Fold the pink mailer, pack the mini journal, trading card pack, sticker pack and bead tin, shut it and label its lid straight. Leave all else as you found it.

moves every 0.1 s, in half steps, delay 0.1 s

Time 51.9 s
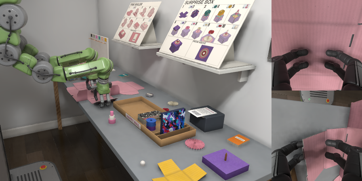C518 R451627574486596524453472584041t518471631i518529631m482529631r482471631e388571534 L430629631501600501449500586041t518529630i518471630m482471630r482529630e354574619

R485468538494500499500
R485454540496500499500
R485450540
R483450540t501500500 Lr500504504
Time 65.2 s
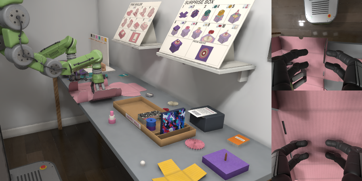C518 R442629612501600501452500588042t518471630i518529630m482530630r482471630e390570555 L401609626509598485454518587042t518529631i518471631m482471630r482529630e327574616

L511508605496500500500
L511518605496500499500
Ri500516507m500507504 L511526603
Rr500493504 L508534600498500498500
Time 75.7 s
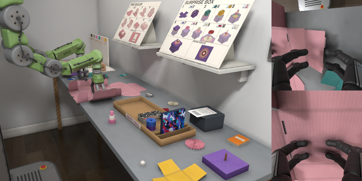C518 R442629612501600501452499588042t518471630i518530630m482530630r482471630e390570554 L406621671513596476455528585041t519528631i518471631m482471630r482529631e342573636

Rm500502503r500491506
Ri500517507 L506508501500500500500
L504504501
hold
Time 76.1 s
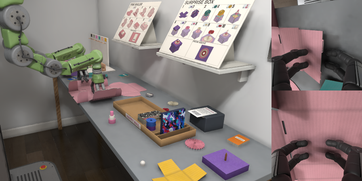C518 R442629612501600502452499587042t518471630i518530630m482530631r482471630e390570554 L406627671514596475455529585042t519529630i518471631m482471630r482529631e341575636

Rt500500502 L507504493
Rr500490506 L516504480
L522502469502498502500
L526498463504498503500
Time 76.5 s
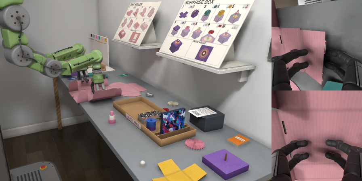C518 R442629612501600501452499587042t518471630i518529630m482530631r482471630e390570555 L407627669514596475455529585042t519529630i518471631m482471630r482529631e341575635

L525484461506500503500
L526466463504500503500
Rm500501503 L524454465502500502500
L524450465
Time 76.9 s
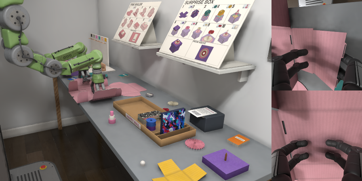C518 R442629612501600501452499587042t518471630i518529630m482530631r482471630e390570555 L411623661512597479454524585042t519529630i518471631m482471630r482529631e342574631

L526452465
Ri500517507m500501502 L526454463t499499500
L527458460r500498500e515484492
L531462456t499498500e515484490
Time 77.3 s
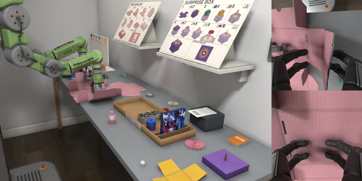C518 R442629612501600501452499587042t518471630i518529630m482529631r482471631e390570555 L415612653512597479454524586043t519530630i518471631m482471630r482530631e344570629

L532468452e517486488
L534476447
L527484458
L518488480
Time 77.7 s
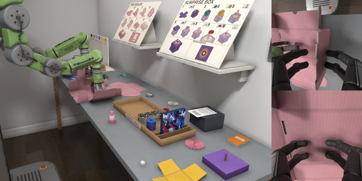C518 R442629612501600501452499587042t518471630i518529630m482529631r482471630e390569555 L421605643512597479454524586042t518529631i518471631m482471630r482529631e347567626

L500486514
L482480549t501499500r500501500
Rr500490505 L472466568
L472452568
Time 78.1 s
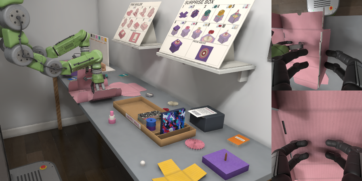C518 R442629612501600501452499587042t518471630i518529630m482529631r482471630e390569555 L420600644512597479454524585041t518529631i518471631m482471630r482529631e347565627

Re496514497 L508464549502500498500e506448517
Rt500500501 L559494525505500493500t500501500
L598516512509498489500t500501500
L612524508508498487500
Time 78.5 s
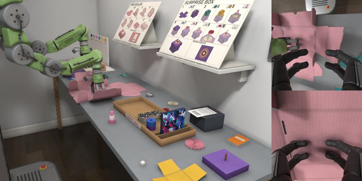C518 R442629612501600501452499587042t518471630i518529630m482529631r482471630e390570555 L421593654515597480455525586041t519528631i518471631m482471630r482529631e349557631

Rr500490505 L612522508508498485500
L610522507508498485500
L583518506506498487500
L543510503
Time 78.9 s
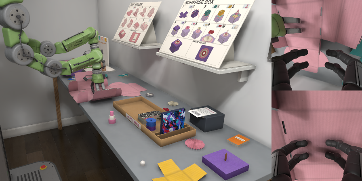C518 R442629612501600501452499587042t518471630i518529630m482529631r482471630e390570555 L442597655523596485456524586042t519529631i518471631m482471630r482529631e361558634

L514506502
L506506501502500498500
Rr500489506 L504506501
Rm500501502
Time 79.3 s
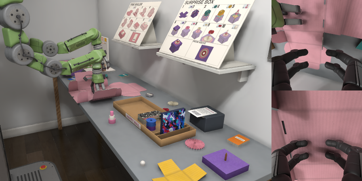C518 R442629612501600501452499587042t518471630i518529630m482529631r482471630e390570555 L448598656526596487456524587042t519529631i518471631m482471630r482529631e364558634

Lt500499500i500501500r500499500
L525512505503498496500t500495500i500505500m500505500r500495500
L553526508506498485500
L570538510509496479500t500496500i500505500m500505500r500495500
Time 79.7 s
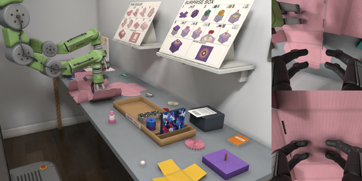C518 R442629612501600501452499587042t518471630i518529630m482529631r482471630e390570555 L449599656528595488456524587040t519528631i518472631m482472630r482528631e364558634

L572542509511496474500t500498500i500505500m500505500r500495500
Rt500501501 L553552506510498481500t500498500i500504500m500504500r500495500
L526566501t500498500i500503500
L501554494t500497500m500502500
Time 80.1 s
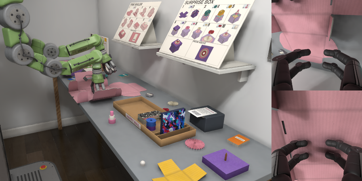C518 R442629612501600501452499587042t518471630i518529630m482529631r482471630e390570555 L461607657541591495458524588029t519524631i518478631m482478630r482522631e366562633

L482522488t500500499i500503499m500503499r500497499
Rm500500502 L472494485501498496500t500496498i500509497m500508497r500492497
L470482486t500500499i500501500m500501500r500499500
L468482484500498496500t500498501i500498501m500498501r500502501
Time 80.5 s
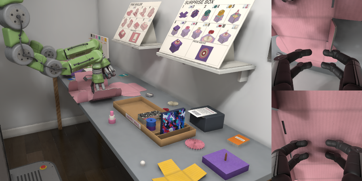C518 R442629612501600501452499587042t518471630i518529630m482529631r482471630e390570555 L459612655544590496458524588023t519522630i518482630m482482629r482518630e361566630

L465484480498498496500
L461490477498496496500
L459498475500496496500
L457508475500496496500
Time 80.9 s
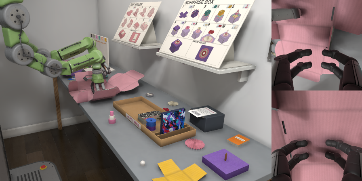C518 R442629612501600501451499587042t518471630i518529630m482529631r482471630e390570555 L451606651547588497458525587022t518519630i518481631m482480630r482519631e352570626

L457514475500496496500
L459520477500496496500t500502502
L459524479502496498500t500503502
L461530481500496498500t500504502
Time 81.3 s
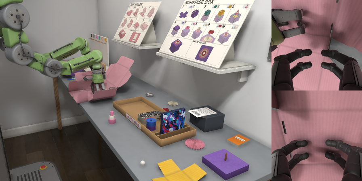C518 R442629612501600501451499587042t518471630i518529630m482529631r482471630e390570555 L442606645551586500457526586021t518518629i518480631m482480630r482520631e342574622

L466534482500498498500t500504502
L479520491t500504502
L500494500
Rt500501502r500489507 L504476501t500503502e506500503
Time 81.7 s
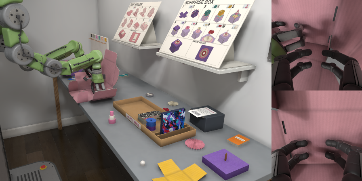C518 R442629612501600501451499587042t518471630i518529630m482529631r482471630e390570555 L434609641552585501456525586023t518520630i518480631m482480630r482520631e332577618

L494470497
L469476490506498497500t500499500
L448484486513496494500t500498499
L428498485521496491500
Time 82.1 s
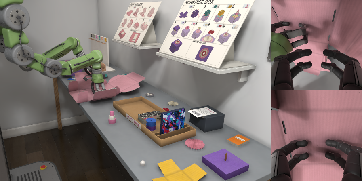C518 R442629612501600501451499587042t518471630i518529630m482529631r482471630e390570555 L431603640553585503456525586026t518522632i518480631m482480630r482520631e330577617

Rr500489506 L417502484525496489500
L411508483527494489500t500499499
L413512482527494489500
Rm500500501 L419520478521496491500
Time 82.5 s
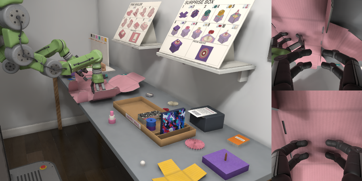C518 R442629612501600501451500587042t518471631i518529630m482529631r482471631e390570555 L414602636559579519454513588024t518520631i518480631m482480630r482520631e307580611

Rt500501501 L424530473
L447530478
L479518491
hold
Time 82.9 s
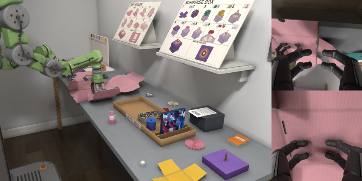C518 R442629612501600501451500587042t518471631i518529630m482529631r482471631e391570555 L397606631562574527453507588023t518520630i518480631m482480630r482520631e284576611

hold
hold
L506506503i500501500r500499500
L506520503t500495500i500505500m500505500r500495500
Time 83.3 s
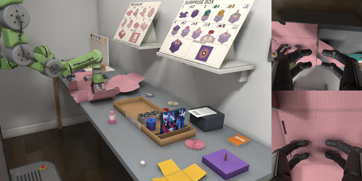C518 R442629612501600501451500587042t518471630i518529630m482529631r482471631e390570555 L397606631562574527453507588023t518520630i518480631m482480630r482520631e284576611

L506536503
L506544503i500505500r500495500
L506542503t500497500i500505500m500505500r500495500
L506526503t500497500i500505500m500505500r500495500
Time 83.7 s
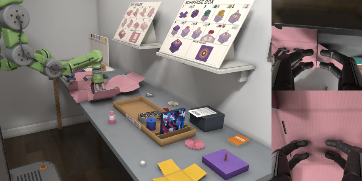C518 R442629612501600501451500587042t518471630i518529630m482529631r482471631e390570555 L397613631561574527453507588014t518515630i518485631m482485630r482515631e284576611

Rm500499501 L506512503t500497500i500505500m500505500r500495500
L506504503t500497500i500505500m500505500r500495500
Lt500496500i500505500m500505500r500495500
Lt500496500i500505500m500505500r500495500
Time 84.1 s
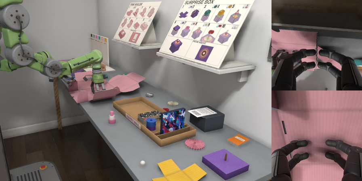C518 R442629612501600501451500587042t518471630i518529630m482529631r482471631e390570555 L397615631561574527453507588004t518512631i518491631m482490630r482509631e283577611

L508500503500500500500t500496500i500504500m500505500r500496500
L519492508t500496500i500500499r500500499
L532482514502500498500t500498498i500506496m500504497r500494496
L541480519501500496500t500492494i500516490m500514490r500484489
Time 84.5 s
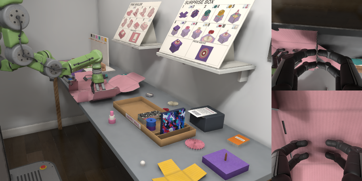C518 R442629612501600501451500587042t518471630i518529630m482529631r482471631e390570555 L399613632562574527453507588000t518508631i518492631m482494632r482508631e284577611

L545482521503500496500t500486489i500524482m500522482r500477482
L549486522503500496500t500484488i500525480m500524480r500475480
Rr500488505 L551492524501500496500i500525481
L551498524501500496500
